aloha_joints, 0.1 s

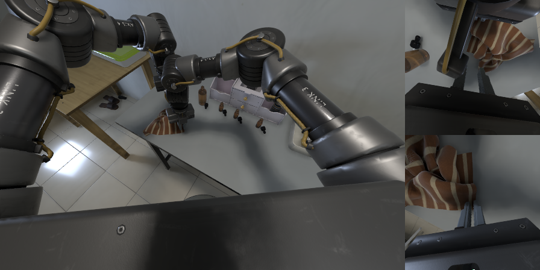R joints 94 -9 -108 76 -69 9 159, 508 58 21, -1 6 -100, 28 -96 -6, 8. L joints 106 0 -128 64 -63 34 -10, 620 93 94, -5 -1 -100, -23 97 0, 26. Torso joints 623. Base. Head -5 58. Camera 119 -6 554, 53 -5 -85, -9 -100 0
[1.858, -0.004, -2.230, 1.121, -1.092, 0.589, -0.183, 0.24, 1.632, -0.151, -1.892, 1.325, -1.207, 0.153, 2.782, 0.07, 0.623, 0.000, 0.000, 0.000, -0.089, 1.011]

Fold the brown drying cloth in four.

[1.858, -0.005, -2.230, 1.120, -1.092, 0.590, -0.183, 0.24, 1.641, -0.155, -1.886, 1.325, -1.218, 0.160, 2.787, 0.16, 0.623, 0.000, 0.000, 0.000, -0.090, 1.010]
